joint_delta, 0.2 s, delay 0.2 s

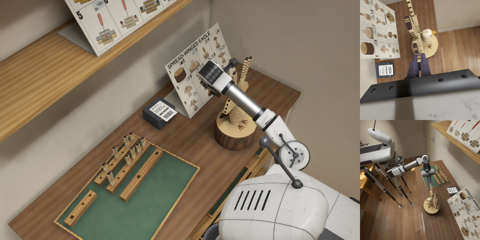R joints 99 112 -72 89 -101 102 -104, 565 -502 1228, 1 -55 -84, -100 -4 2, 6. Torso joints 671. Base. Camera 123 341 2209, 39 -49 -78, -79 -61 -1

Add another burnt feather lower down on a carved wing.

R501496496499496495499494 B500500500
